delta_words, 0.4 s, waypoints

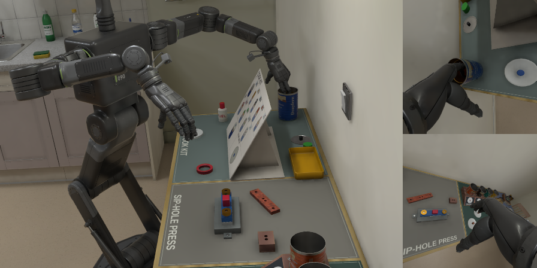R -118 590 1268, 1 100 0, 80 0 -61, 96, tips 15 -12 123, 21 106 124, 4 106 125, -13 107 122, -28 104 102. L 258 803 2065, -8 90 43, -56 -40 73, 96, tips 13 10 124, 23 -127 113, 4 -128 120, -10 -40 66, -21 -39 59. Base. Camera 925, -4 43 90, 100 8 0

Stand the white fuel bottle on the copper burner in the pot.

R right 0 tipaway 0 L left 1 up 75t500500501i501501500m500501500r500500500l500499500 B500500500
